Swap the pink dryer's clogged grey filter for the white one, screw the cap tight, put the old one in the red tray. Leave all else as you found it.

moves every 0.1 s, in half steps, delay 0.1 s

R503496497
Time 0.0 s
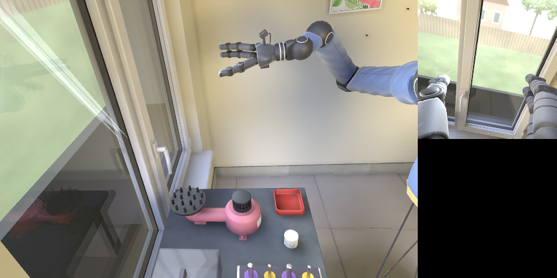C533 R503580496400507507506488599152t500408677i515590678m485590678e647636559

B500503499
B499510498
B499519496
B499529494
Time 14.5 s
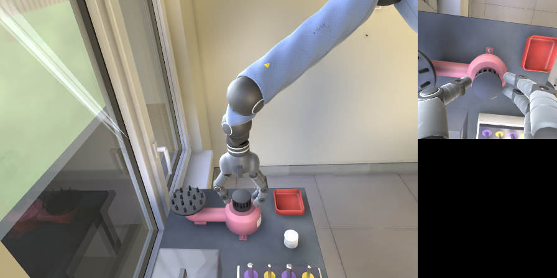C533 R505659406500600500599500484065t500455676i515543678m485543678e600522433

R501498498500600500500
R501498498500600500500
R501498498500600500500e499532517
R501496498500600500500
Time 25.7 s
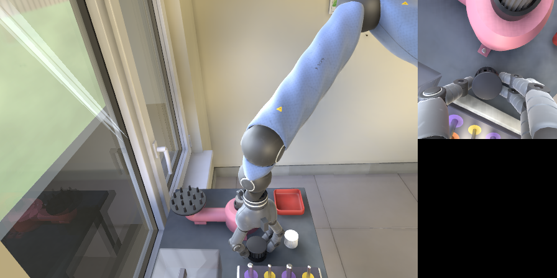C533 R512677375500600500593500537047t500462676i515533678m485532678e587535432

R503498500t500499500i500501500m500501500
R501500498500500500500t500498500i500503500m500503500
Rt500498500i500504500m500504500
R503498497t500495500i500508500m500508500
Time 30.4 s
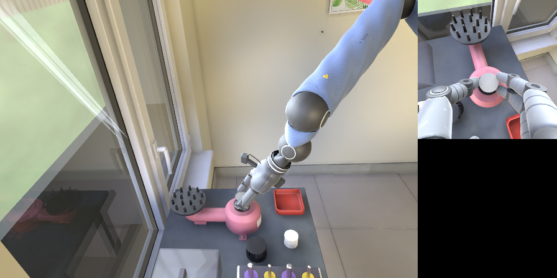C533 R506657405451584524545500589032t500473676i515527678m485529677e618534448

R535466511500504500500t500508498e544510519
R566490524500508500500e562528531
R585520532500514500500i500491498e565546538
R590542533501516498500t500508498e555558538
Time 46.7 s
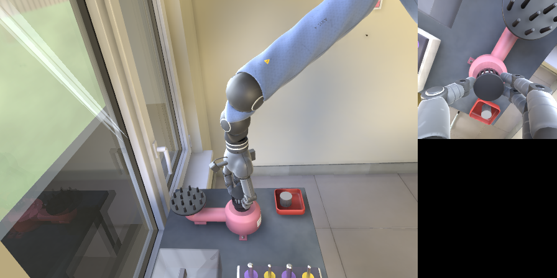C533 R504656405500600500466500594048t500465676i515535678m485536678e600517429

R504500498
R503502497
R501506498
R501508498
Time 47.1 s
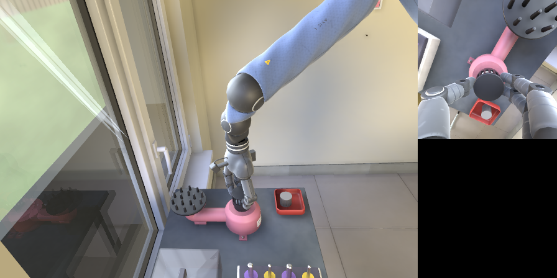C533 R505657405500600500466500594048t500465676i515535678m485536678e600518429

R503508497
R503506497
hold
hold
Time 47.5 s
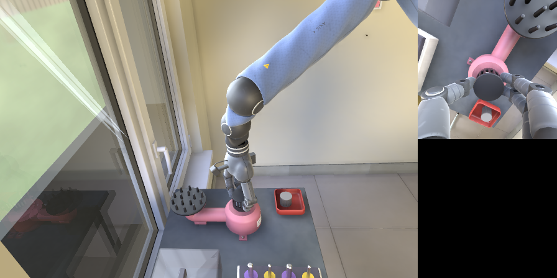C533 R505659405500600500466500594048t500465676i515535678m485536678e599519429

hold
hold
R501498498500532500500e500522516
R501498498500566500500
R500498500499586502500
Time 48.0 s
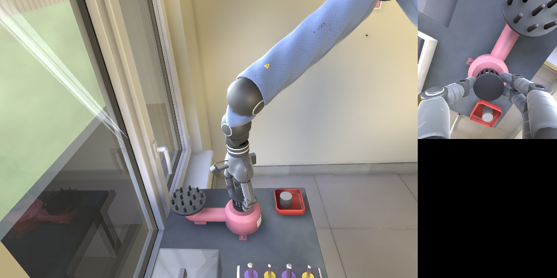C533 R505659405500600500475500597048t500465676i515535678m485536678e599520430

R501498498500596500500
R501498498500600500500e501536521
R501498498500598500500
R503498500499598502500
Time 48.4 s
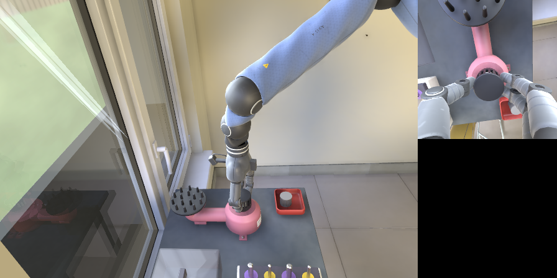C533 R504659405500600500542500591047t500465676i515535678m485536678e600525434

R503498500499598502500e502532520
R504498498500598500500
R504498498500598500500e498528514
R504498498500598500500
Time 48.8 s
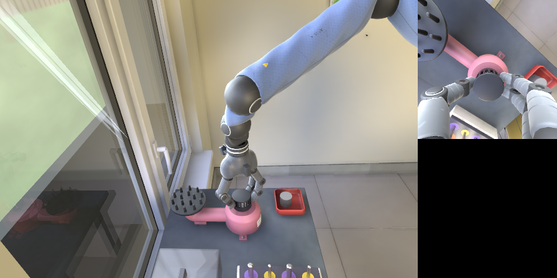C533 R504659406500600501592500539047t500465676i515535678m485536678e601530438

R504498498499600502500e502532517
R505498497499600502500
R505498497500598500500e500528513
R504498495500598500500
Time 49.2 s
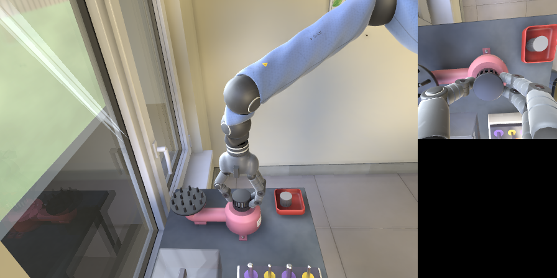C533 R504659406500600500594501467048t500465676i515534678m485535678e602535441

R504498495500598500500
R504498495500598500500e498526512
R504498495500598500500
R504496495500598500500
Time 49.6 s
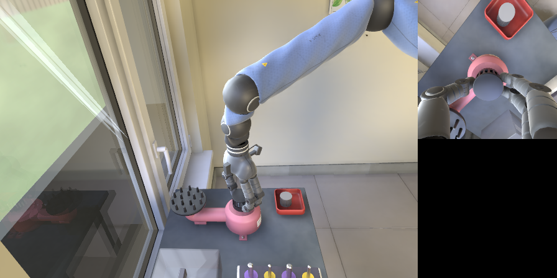C533 R505659407500600501547500412047t500465676i515534678m485535678e602539443

R505496494500598500500e499526510
R504496493500598500500
R502496494500596500500
R502496494500594500500e498498499
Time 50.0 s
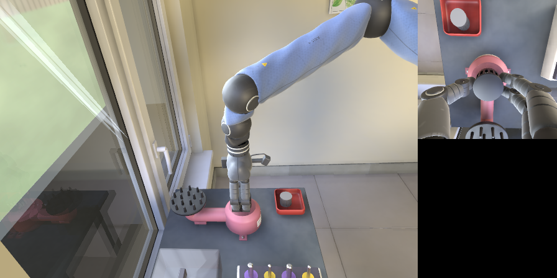C533 R505659406501600500476500403047t500464676i515534678m485535678e602543445

R502496494500592500500
R502496494500592500500
R502496494500596500500
R501496493502596501500
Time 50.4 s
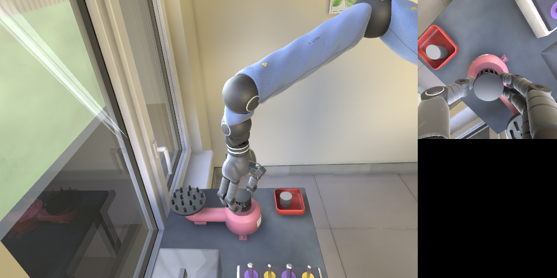C533 R505659406501600500419500441047t500465676i515535678m485536678e602544445

R501496493502592501500e498492496
R499496494500590500500
R499496494500594500500
R501496496500584500500e498498499
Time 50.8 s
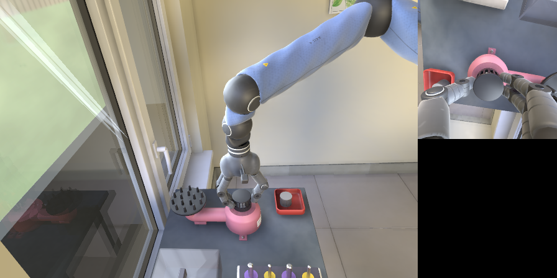C533 R505659406500600500400500508048t500465676i515535678m485536678e602543444

R501496496500566500500t500531489i500476493m500476493e496478489
R501494496500540500500t500515496i500488498m500488498e494470485
R501494496500516500500t500499500i500500501m500500501e495478488
R501494496500484500500t500498500i500501500m500501500e496470483
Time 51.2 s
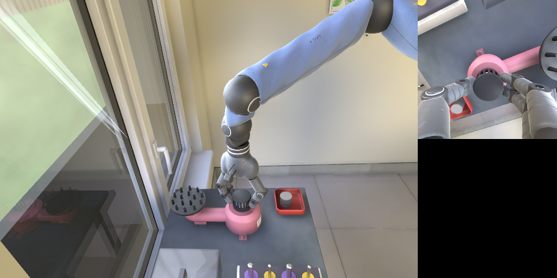C533 R505659405500600500416500554048t500465676i515535678m485536678e602539443

R501494498500448500500t500497500i500502500m500502500
R501494498500422500500t500497500i500503499m500503499
R503496500500408500500t500493500i500507500m500506500
R500496500500404500500t500493500m500506500
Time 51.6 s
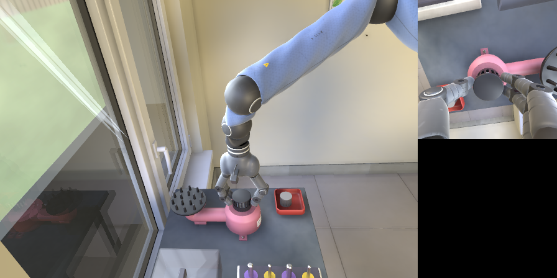C533 R505659405500600500403500526054t500461676i515538678m485539678e601533439

R500494500500404500500t500495500i500504500m500503500
R501494498500406500500t500499500
R504496498500410500500e495492493
R501496498500410500500e496502499
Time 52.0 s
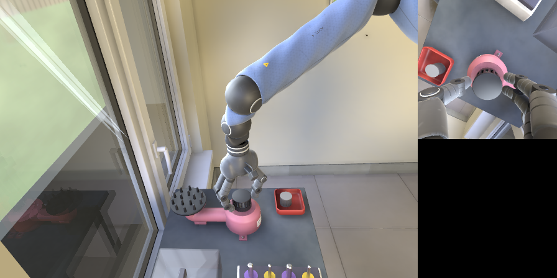C533 R505659406500600500410500456066t500455676i515543678m485543678e601527436

R503498500500406500500
R501498498500402500500
R500494497502400501500
R503494497502400501500
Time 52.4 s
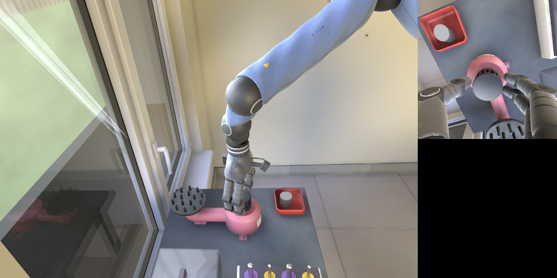C533 R505659406500600500460500408065t500455676i515543678m485543678e600524434

R503496497500400500500
R501496498500400500500e490482481
R501498498500400500500
R503498497500400500500
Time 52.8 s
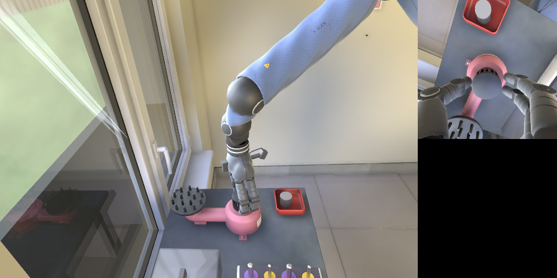C533 R505659406500600500534500406065t500455676i515543678m485543678e599518429

R503496497502398501500
R501494498502400501500
R501496498500400500500
R501496498500400500500
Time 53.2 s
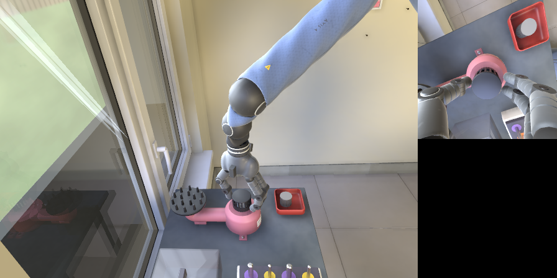C533 R505659406500600500589500455065t500455676i515543678m485543678e598511423

R501496498500400500500e488482477
R501496498500400500500
R501496498500400500500
R503496497500400500500
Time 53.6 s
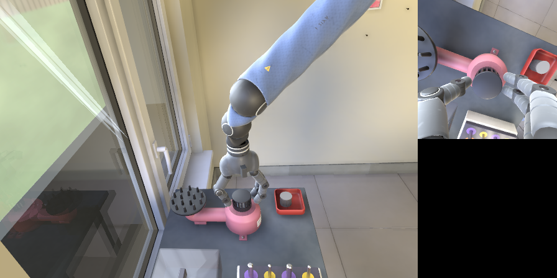C533 R505659406500600500596500528065t500455676i515543678m485543678e595506417

R503496497500402500500
R501496498500404500500e488490480
R501496498500404500500t500504500i500496500m500497500e494502498
R503498500499404502500t500502500i500498500m500498500e496506505
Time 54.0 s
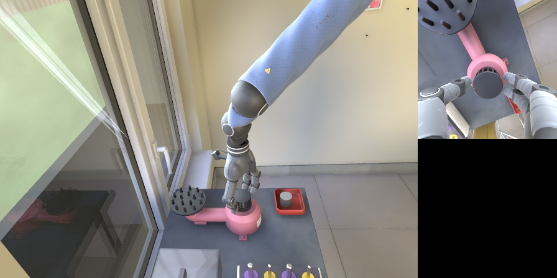C533 R505659406500600500552500585065t500455676i515543678m485543678e593500409

R503496500499404502500t500506499i500495499m500495499e496506505
R501496498500406500500t500502500i500497500m500498500e496508505
R501496496500420500500t500505500i500495500m500495500e497518516
R503498497500440500500t500499500i500496500e504526529
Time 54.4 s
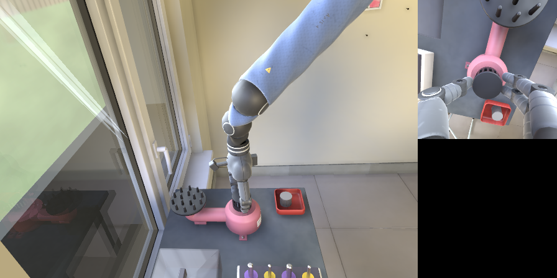C533 R505659406500600499483501598057t500460676i515539678m485540678e593500410

R503496500502466501500i500495500m500495500e504524527
R501496498502488501500i500500501m500495500
Ri500501500m500495500
Rt500502500i500498500m500498500
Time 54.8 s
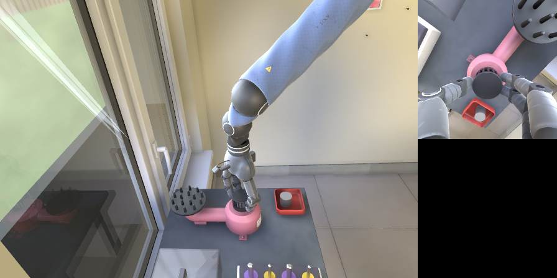C533 R505659406499600500455500589054t500459676i515536678m485535678e595503414

Rt500515497i500487497m500489497
Rt500527493i500478494m500480494
R503498497500522500500t500531490i500475492m500475492
R503496497500554500500e505538541
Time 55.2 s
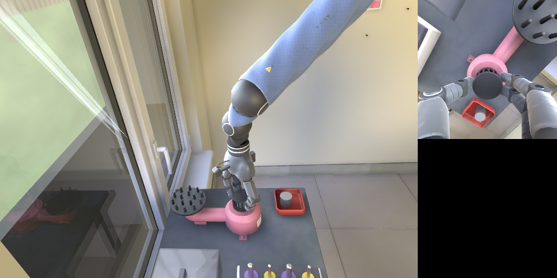C533 R505659406500600500455500589049t500462676i515535678m485534678e595503414

R503496497500578500500t500531489i500474492m500473492e513556560
R503496500500592500500t500530490i500473492
R503496497500598500500
R503496497500598500500e503540534
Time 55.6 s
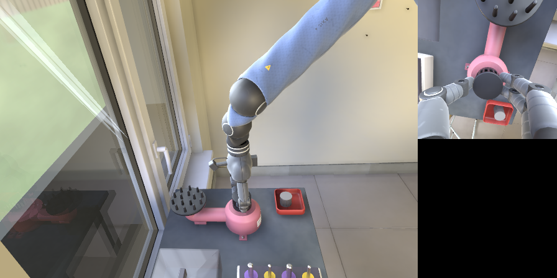C533 R505659406500600500506500600048t500463676i515534678m485534678e598511422

R503496497500600500500
R504498498500600500500
R503498497500598500500
R503496497500598500500
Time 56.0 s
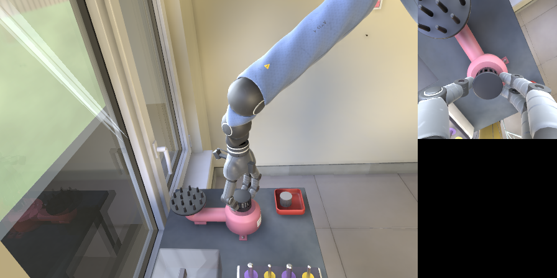C533 R505659406500600500572500569048t500463676i515534678m485534678e599517429

R503498497500598500500e502536525
R504498495500600500500
R505498497500600500500
R503498497500600500500
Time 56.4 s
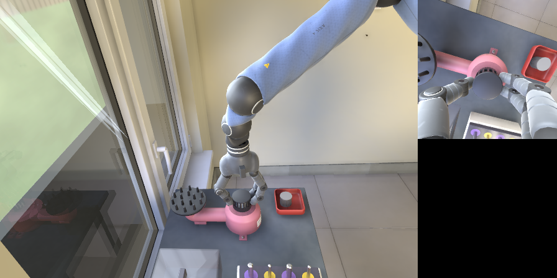C533 R505659406500600500600500503048t500463676i515534678m485533678e600523433

R503498497500596500500
R503498497500590500500
R503498497500588500500
R504498495500592500500
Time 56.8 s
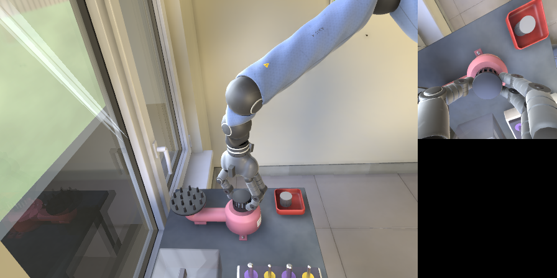C533 R505659406500600500577500436048t500462676i515533678m485533678e601528436

R504498495500598500500
R503498497500600500500t500532489i500475493m500475493
R503498497500598500500
R503498497500598500500e498530514
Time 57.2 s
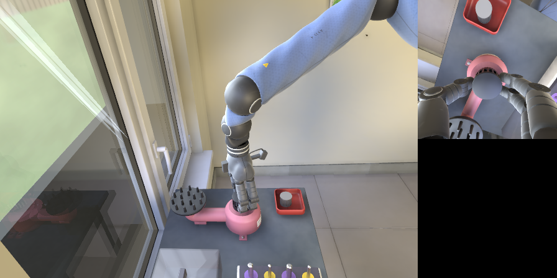C533 R505659406500600500516500401048t500462676i515533678m485533678e601531438

R503498497500598500500
R504498495500600500500
R504498495500598500500
R504498495500598500500e500528513
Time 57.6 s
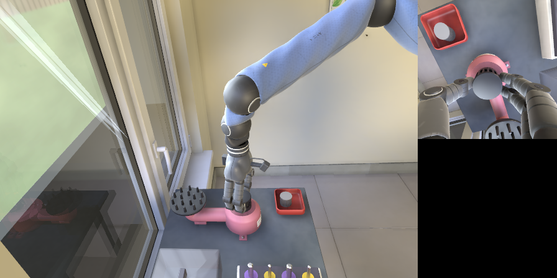C533 R505659406500600500445500416048t500462676i515533678m485533678e601536441

R504498495500598500500
R503498497500600500500
R504498495500600500500e497528510
R504498495500598500500
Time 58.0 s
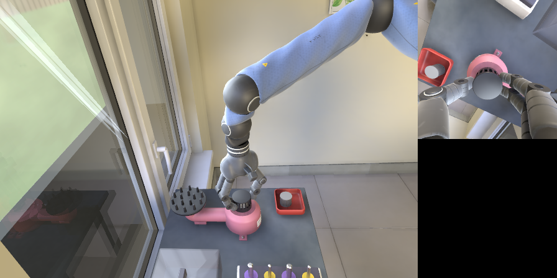C533 R505659406500600500403500476048t500463676i515534678m485533678e602540443

R503498497500590500500
R503498497500572500500e494488492
R503498497500548500500t500519495i500484496m500484496e496466483
R503498497500524500500t500503500i500497500m500497500
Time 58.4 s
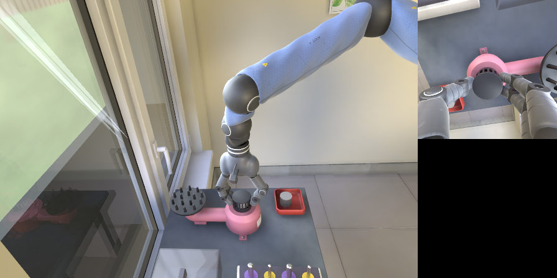C533 R505659406500600500408500540048t500463676i515534678m485534678e602542444

R503498497498496499500t500499500i500501500m500501500e493474484
R503498497498460499500t500497500i500502500m500502500e493468481
R503498497500430500500t500497500i500503500m500503500
R503498497500414500500t500494500i500507500m500507500
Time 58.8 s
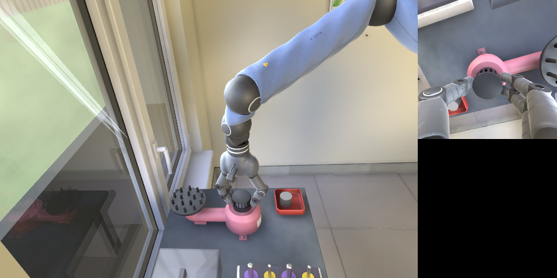C533 R505659406500600499408500538053t500460676i515536678m485536678e602534440

R501496498500408500500t500495500i500508499m500508499
R501496498502406501500t500497500i500505499m500506499
R501496498502406501500i500502500m500502500
R503496497500406500500e492486488
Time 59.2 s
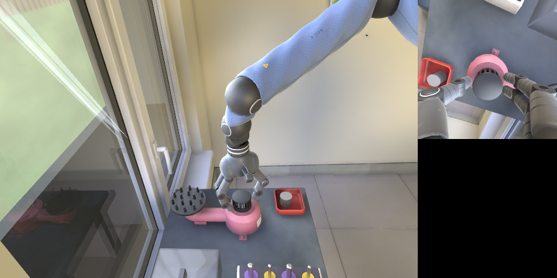C533 R505660406500600500404500472065t500455676i515543678m485544678e601529437

R503496497500406500500t500501500
R501496498500406500500t500507499i500495499m500495499
R501496498500406500500t500501500i500499500m500499500
R500496497500406500500t500507499i500494499m500494499
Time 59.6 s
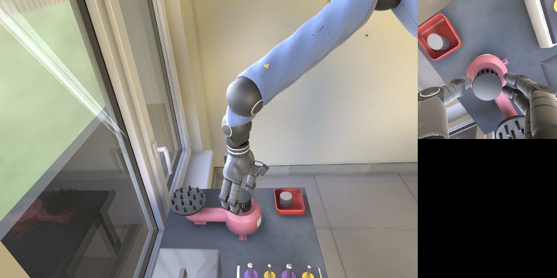C533 R505660406500600500445500417063t500457676i515543678m485543678e600524434

R501496498502414501500t500499501i500496501m500496501
R501496498502432501500i500495500m500495500
R503496497500454500500i500496501m500496501
R503498497500478500500i500495500m500495500
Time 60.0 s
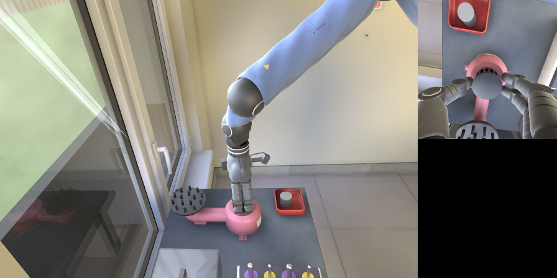C533 R505659406500600500504500400056t500459676i515538678m485538678e599518429

Ri500495500m500495500
R501496498i500495500m500495500
R503496500500512500500t500504499i500497499m500497499
R501496498500540500500t500517497i500488497m500488497e498524514
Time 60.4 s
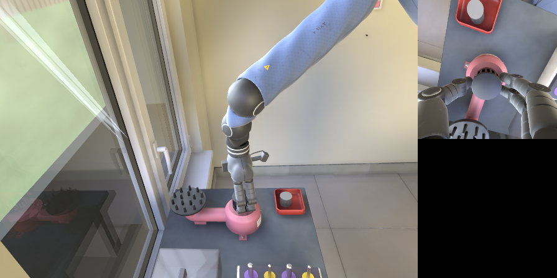C533 R505659406500600500514500401053t500458677i515534678m485534678e599518429

R501496498500568500500t500528492i500479494m500479494
R501498498500584500500t500532489i500476492m500475492
R501496498500590500500t500532489i500474492m500473492
R501496498500592500500
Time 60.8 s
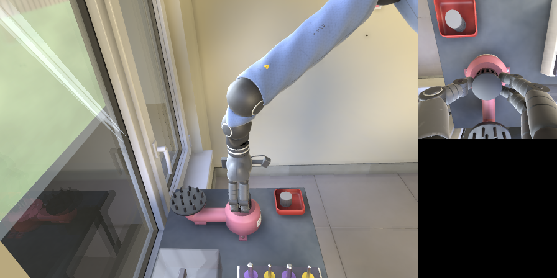C533 R505660406500600500471500404048t500462676i515532678m485533678e600522432

R501496498500594500500
R503496497501594498500
R504496498501592498500
R504496498500592500500
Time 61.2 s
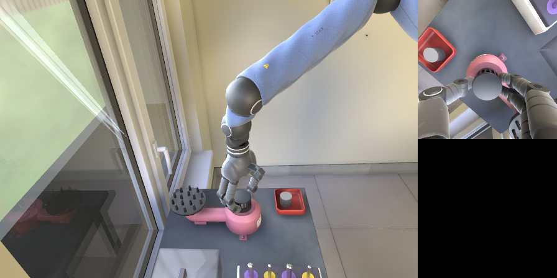C533 R505660406500600500416500446048t500462676i515532678m485533678e600527436

R504496498500586500500e502530517
R504494498500568500500
R504494498501546498500
R504494498501522498500
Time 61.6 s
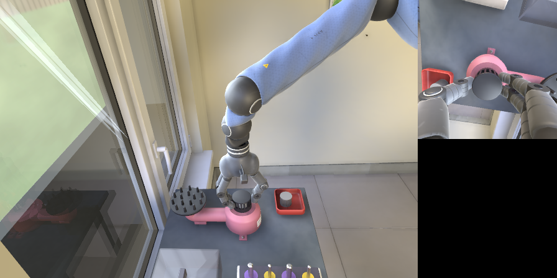C533 R505660406500600499400500503048t500462676i515532678m485533678e602532439

R504496498500508500500
hold
hold
R503496500501502498500t500519495i500484496m500482496
